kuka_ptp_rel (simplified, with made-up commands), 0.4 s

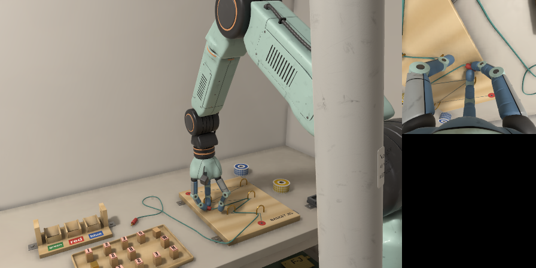R joints 16 43 98 0 35 -29, 467 -148 39, -6 -2 -100, 97 23 -7, 26, tips 0 -40 146, 10 8 148, -9 8 147. Torso joints 285. Base. Camera -174 483 548, 69 -65 -31, -69 -72 -2

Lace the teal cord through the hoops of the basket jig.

PTP_REL {A1 1.97, A2 1.58, A3 -3.67, A4 2.26, A5 2.37, A6 20.44}
GRIP(21.1)
SET_index({index_x 2.9, index_y -6.7, index_z -2.7})
SET_middle({middle_x -6.7, middle_y -10.3, middle_z 0.1})
